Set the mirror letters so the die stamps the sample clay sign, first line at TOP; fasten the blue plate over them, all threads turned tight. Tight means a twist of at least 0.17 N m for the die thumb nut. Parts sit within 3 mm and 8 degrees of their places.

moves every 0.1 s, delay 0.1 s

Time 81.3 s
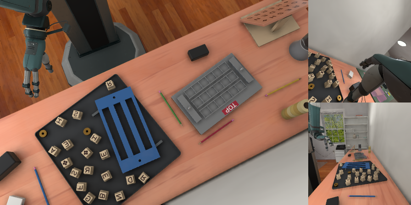C576 R416706319495588452483452414096t515488623i521606624m504606625e415591339

hold
R502500475500498500500
R506500437501496500500
R522499433502492500500
R544498464503488500500
R563499496504484500500
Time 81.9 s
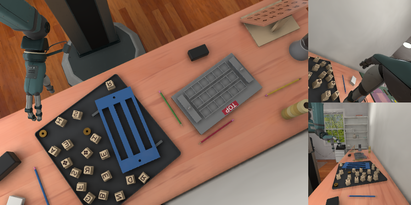C576 R422707299499589454490454412096t515488623i521606624m504606625e419586341

R573499510504482500500
R575499515505481501500
R574500519505481501500
R571500524505481501500
R569500529504481501500
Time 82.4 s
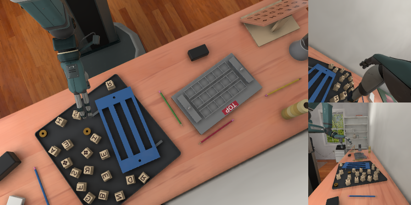C576 R457706305511592462519461410096t515488623i521606624m504606625e441581344

R566499533504482501500
R563499536504482501500
R562499536504482502500
R562500535504482502500
R562500534504483502500
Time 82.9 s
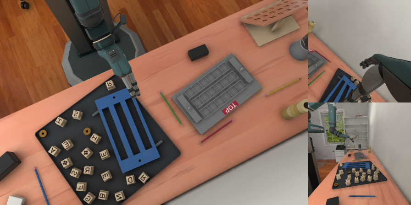C576 R489706321517595473548468418096t515488623i521606624m504606625e462578354

R561500535504483502500
R560500538504483503500
R558499540503483503500
R556499544503483503500
R553500547503484503500
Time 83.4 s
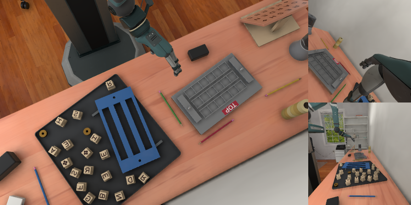C576 R518706339519597484571475434096t515488623i521606624m504606625e477575368

R550500550503484503500
R548500552502484503500
R545499555502484503500
R541500558502484503500
R537500560502484503500
